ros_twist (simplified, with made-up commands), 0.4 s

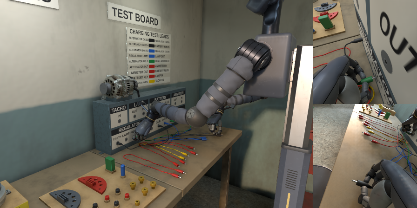R 306 -112 24, -26 9 -96, 32 95 0, 1, tips 18 35 106, 19 57 108, 7 46 62, -10 43 56, -22 42 51. L 639 276 45, 44 -21 -87, 6 -96 26, 1, tips 17 -35 106, 19 -57 108, 7 -45 63, -10 -43 56, -22 -41 51. Base. Camera -129 1115 496, 59 -78 -21, -80 -60 0

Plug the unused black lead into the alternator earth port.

right_twist: {linear: {x: 0.000, y: 0.000, z: 0.000}, angular: {x: 0.00, y: 0.00, z: 0.00}}
right_gripper: {position: 0.000}
right_thumb: {thumb_x: 0.000, thumb_y: 0.000, thumb_z: 0.000}
right_index: {index_x: 0.000, index_y: 0.000, index_z: 0.000}
right_middle: {middle_x: 0.000, middle_y: 0.000, middle_z: 0.000}
right_ring: {ring_x: 0.000, ring_y: 0.000, ring_z: 0.000}
right_little: {little_x: 0.000, little_y: 0.000, little_z: 0.000}
left_twist: {linear: {x: 0.033, y: 0.000, z: 0.005}, angular: {x: 0.01, y: -0.07, z: -0.15}}
left_gripper: {position: 0.000}
left_thumb: {thumb_x: 0.002, thumb_y: -0.018, thumb_z: -0.018}
left_index: {index_x: 0.005, index_y: 0.017, index_z: -0.019}
left_middle: {middle_x: 0.000, middle_y: 0.000, middle_z: 0.000}
left_ring: {ring_x: 0.000, ring_y: 0.000, ring_z: 0.000}
left_little: {little_x: 0.000, little_y: 0.000, little_z: 0.000}
cmd_vel: {linear: {x: -0.001, y: 0.000}, angular: {z: 0.002}}
